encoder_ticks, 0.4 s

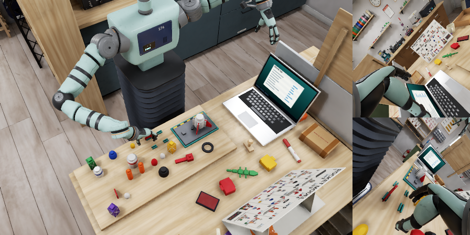R joints 26 69 -34 105 122 -71 -37, 392 -268 89, 0 4 -100, 17 98 4, 57, tips 13 4 105, 18 74 106, 3 73 106. L joints 84 95 -47 110 123 -101 71, 437 339 440, 0 0 -100, -100 0 0, 81, tips 13 10 103, 18 -89 104, 3 -90 105. Torso joints 350. Base. Camera 1097 -550 1254, -51 32 -80, 56 83 -2
2340,2833,1665,3247,3432,1238,1630,57,13,4,105,18,74,106,3,73,106,2999,3128,1510,3302,3452,900,2850,81,13,10,103,18,-89,104,3,-90,105,350,0,0,2048

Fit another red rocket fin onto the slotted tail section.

2218,2912,1690,3444,3039,1506,2080,34,13,17,105,18,62,106,3,62,106,2999,3127,1509,3301,3452,900,2850,81,13,10,103,18,-89,104,3,-90,105,350,0,0,2048
